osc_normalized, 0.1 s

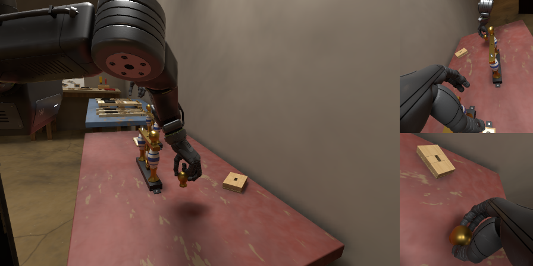R 493 -132 93, -17 10 -98, 86 -48 -20, 30, tips 12 15 104, 19 58 104, 4 57 101, -8 34 56, -18 33 50. L 370 424 277, -22 -19 -96, -64 77 0, 58, tips 12 -4 104, 20 -74 105, 5 -74 105, -8 -34 56, -18 -33 50. Camera 336 -674 386, 33 91 -27, 94 -32 7

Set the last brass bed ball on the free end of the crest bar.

[-0.015, 0.045, 0.118, -0.002, -0.001, 0.057, 0.64, 0.000, 0.000, 0.000, 0.000, 0.000, 0.000, 0.000, 0.000, 0.000, 0.000, 0.000, 0.000, 0.000, 0.000, 0.000, 0.000, 0.000, 0.000, 0.000, 0.000, 0.000, -0.45, 0.000, 0.000, 0.000, 0.000, 0.000, 0.000, 0.000, 0.000, 0.000, 0.000, 0.000, 0.000, 0.000, 0.000, 0.000]
